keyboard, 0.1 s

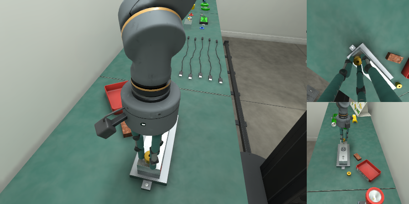R 0 377 234, 1 100 0, -97 1 23, 28. Camera 462, 1 66 75, 100 -2 0

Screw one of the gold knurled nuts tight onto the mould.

> e12 x8
